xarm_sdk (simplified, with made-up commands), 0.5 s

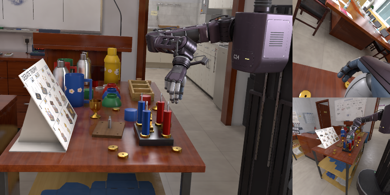R 407 15 951, -1 1 -100, 77 64 0, 46, tips 12 10 105, 20 69 105, 6 69 105, -8 34 55, -18 33 50. Base. Camera 1051 1065 1245, -43 -87 -23, -90 43 5
arm.set_servo_cartesian([407.3, 14.8, 951.4, -179.8, -0.7, 129.8])
arm.set_gripper_position(489)
arm.move_thumb(12.5, 9.8, 104.7)
arm.move_index(19.8, 68.8, 105.0)
arm.move_middle(5.6, 68.8, 104.9)
arm.move_ring(-8.0, 34.3, 55.3)
arm.move_little(-17.8, 32.6, 49.8)
base.move(0.0, 0.0, 0.0)

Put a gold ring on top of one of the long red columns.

arm.set_servo_cartesian([411.3, 39.8, 838.7, -180.0, 0.2, 115.3])
arm.set_gripper_position(524)
arm.move_thumb(12.5, 8.5, 104.7)
arm.move_index(19.8, 70.1, 105.0)
arm.move_middle(5.6, 69.8, 105.9)
arm.move_ring(-8.0, 34.3, 55.4)
arm.move_little(-17.7, 32.6, 49.9)
base.move(0.0, -0.1, 0.0)
